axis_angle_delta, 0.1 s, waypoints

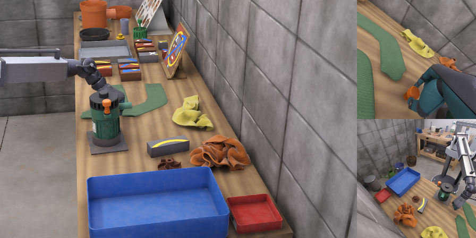R 672 478 45, -1 0 -100, 100 -2 -1, 9, tips 15 26 121, 16 66 122, 7 35 83, -9 31 76, -17 31 67. Base. Camera 982 -1387 990, -2 89 -46, 100 3 1

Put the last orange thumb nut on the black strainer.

position: 0.0 -0.1 0.7; rotation: -0.69 -0.42 -0.59 0.5; gripper: 0.0; thumb: 0.2 1.9 -0.6; index: 0.2 -1.6 -0.4; middle: 0.0 -0.2 -0.4; ring: 0.0 -0.1 -0.4; little: 0.1 -0.1 -0.4
base: -0.1 0.0 0.0
